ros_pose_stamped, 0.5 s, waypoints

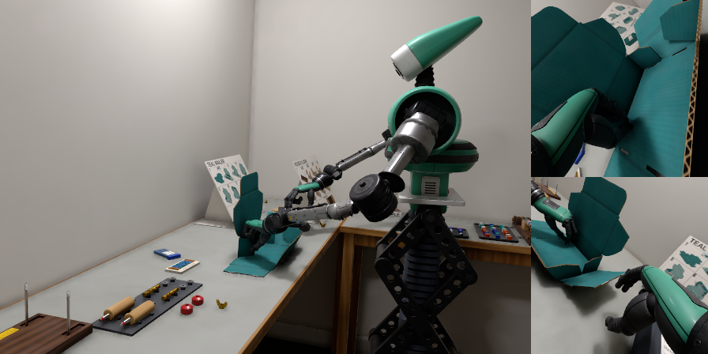R 424 -214 900, 16 31 -94, 86 42 29, 54, tips 15 13 125, 24 82 125, 6 83 125, -10 40 66, -21 39 59. L 521 112 829, 42 -14 -90, -55 75 -37, 0, tips 14 -40 123, 24 -53 125, 5 -52 124, -10 -45 57, -22 -42 51. Base. Camera 128 1681 1292, 22 -97 -14, -97 -23 5
right_pose: {position: {x: 0.4243, y: -0.2145, z: 0.9000}, orientation: {x: -0.508, y: -0.843, z: -0.177, w: 0.013}}
right_gripper: {position: 0.0543}
right_thumb: {thumb_x: 0.0151, thumb_y: 0.0131, thumb_z: 0.1246}
right_index: {index_x: 0.0236, index_y: 0.0818, index_z: 0.1255}
right_middle: {middle_x: 0.0060, middle_y: 0.0829, middle_z: 0.1251}
right_ring: {ring_x: -0.0095, ring_y: 0.0402, ring_z: 0.0660}
right_little: {little_x: -0.0214, little_y: 0.0387, little_z: 0.0592}
left_pose: {position: {x: 0.5211, y: 0.1122, z: 0.8286}, orientation: {x: -0.326, y: 0.918, z: -0.140, w: 0.179}}
left_gripper: {position: 0.0000}
left_thumb: {thumb_x: 0.0139, thumb_y: -0.0395, thumb_z: 0.1227}
left_index: {index_x: 0.0241, index_y: -0.0533, index_z: 0.1255}
left_middle: {middle_x: 0.0052, middle_y: -0.0523, middle_z: 0.1236}
left_ring: {ring_x: -0.0103, ring_y: -0.0449, ring_z: 0.0571}
left_little: {little_x: -0.0220, little_y: -0.0422, little_z: 0.0507}
base: {forward: 0.0000, left: 0.0000, turn_left: 0.000}

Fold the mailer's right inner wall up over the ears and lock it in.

right_pose: {position: {x: 0.4158, y: -0.1888, z: 0.8688}, orientation: {x: -0.592, y: -0.788, z: -0.171, w: 0.015}}
right_gripper: {position: 0.0570}
right_thumb: {thumb_x: 0.0150, thumb_y: 0.0104, thumb_z: 0.1245}
right_index: {index_x: 0.0236, index_y: 0.0824, index_z: 0.1255}
right_middle: {middle_x: 0.0060, middle_y: 0.0836, middle_z: 0.1251}
right_ring: {ring_x: -0.0094, ring_y: 0.0403, ring_z: 0.0663}
right_little: {little_x: -0.0212, little_y: 0.0393, little_z: 0.0599}
left_pose: {position: {x: 0.5125, y: 0.1079, z: 0.8074}, orientation: {x: -0.325, y: 0.922, z: -0.135, w: 0.163}}
left_thumb: {thumb_x: 0.0169, thumb_y: -0.0553, thumb_z: 0.1167}
left_index: {index_x: 0.0216, index_y: -0.0437, index_z: 0.1215}
left_middle: {middle_x: 0.0052, middle_y: -0.0476, middle_z: 0.1212}
left_ring: {ring_x: -0.0102, ring_y: -0.0439, ring_z: 0.0562}
left_little: {little_x: -0.0215, little_y: -0.0418, little_z: 0.0511}
base: {forward: 0.0000, left: 0.0001, turn_left: 0.000}
